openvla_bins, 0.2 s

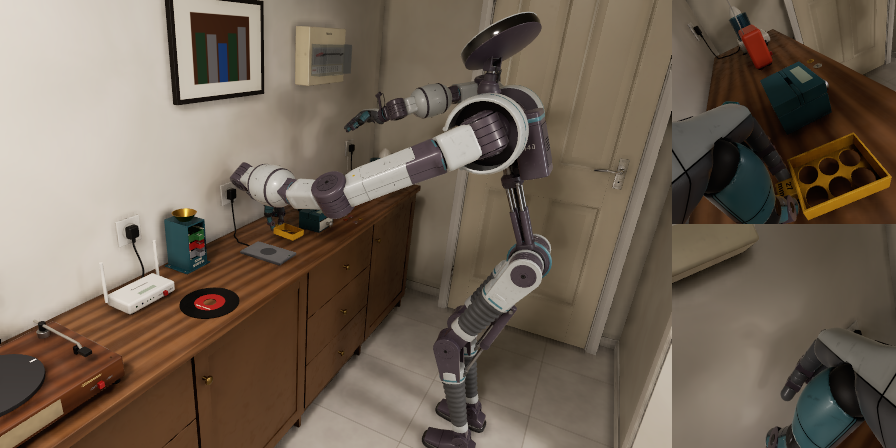R 60 -452 2208, -85 52 13, -10 -38 92, 21, tips 22 29 154, 23 87 155, 9 54 92. L -240 2 1895, 10 95 29, -52 30 -80, 6, tips 21 -38 153, 24 -74 155, 9 -54 81. Base. Camera 771, 5 -93 -38

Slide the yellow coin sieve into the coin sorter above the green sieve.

128 128 128 128 128 128 45 128 128 128 128 128 128 128 128 128 127 111 112 129 112 122 0 128 128 128 128 128 128 128 128 128 128 128 128
